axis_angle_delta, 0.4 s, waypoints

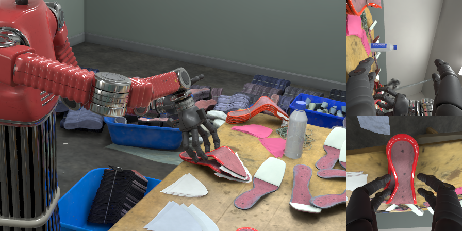R 623 -121 37, 47 -21 -86, 45 89 3, 55, tips 18 -36 146, 18 36 147, -18 38 146, -18 -39 147. L 602 126 115, 85 -36 37, -33 18 93, 126, tips 18 74 147, 18 -74 147, -18 -74 147, -18 74 147. Camera 603 -1710 827, -5 92 -39, 100 8 6

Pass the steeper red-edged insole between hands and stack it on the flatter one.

right position: 0.0 0.0 0.6; gripper: 9.1; thumb: 0.0 -2.0 0.0; index: 0.0 1.9 0.0; middle: 0.0 1.9 0.0; ring: 0.0 -1.9 0.0
left rotation: 0.76 0.60 -0.23 0.5; gripper: 12.6; thumb: 0.0 0.0 0.0; index: 0.0 0.0 0.0; middle: 0.0 0.1 0.0; ring: 0.0 0.0 0.0
